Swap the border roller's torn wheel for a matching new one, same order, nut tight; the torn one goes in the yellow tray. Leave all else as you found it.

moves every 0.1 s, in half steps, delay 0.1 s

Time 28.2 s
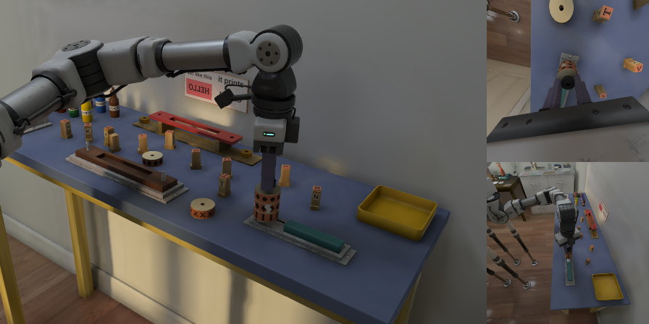C526 R513600429500600500514500599024e431560458

R500500500500408500500
R500500500498388501500
R500500500498386501500
R500500500498386501500
R500500500498386501500
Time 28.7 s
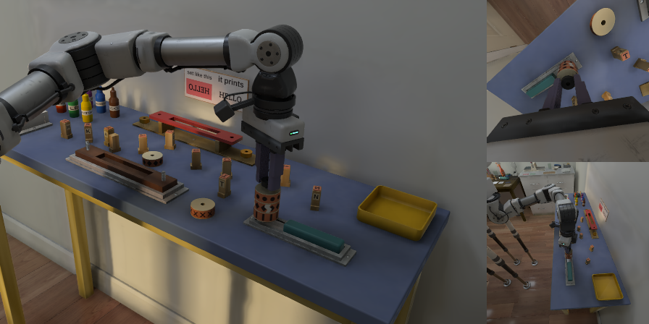C526 R513600429500600500436500577024e430556458

R500500500498386501500
R500500500500386500500
R500500500500386500500
R500500500497386499500
R501500502497386499500
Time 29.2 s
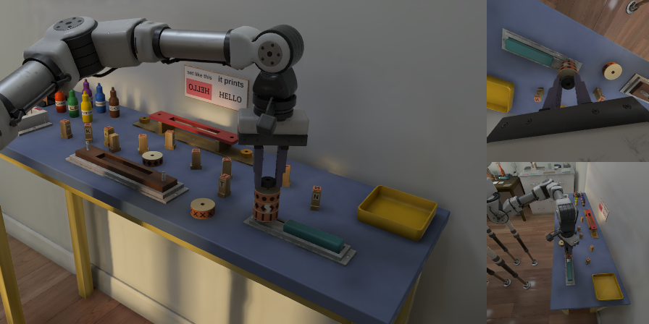C526 R513599429499600500401499485024e429550456

R500500500500386500500
R500500500500386500500
R498500501499386498500e494482496
R498500501497386499500e496500501
R500502500498386501500
